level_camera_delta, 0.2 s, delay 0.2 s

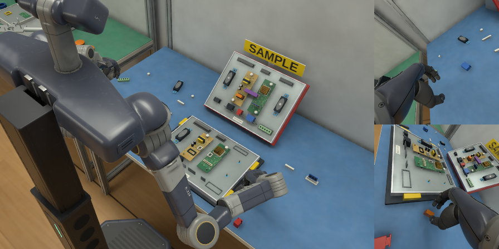R 245 1125 712, 0 100 0, -19 0 98, 25, tips 15 27 125, 23 67 125, 6 67 125, -10 40 66, -21 39 60. L -339 1026 1251, 0 100 0, -48 0 -88, 40, tips 15 -19 124, 24 -74 125, 7 -74 125, -10 -40 66, -21 -39 59. Base. Camera 1978, 1 73 68, 100 -1 0

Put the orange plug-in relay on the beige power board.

R499516501500500500499t500500500i500500500m500500500r500500500l500500500 L500500500500500500501t500500500i500500500m500500500r500500500l500500500 B500500500
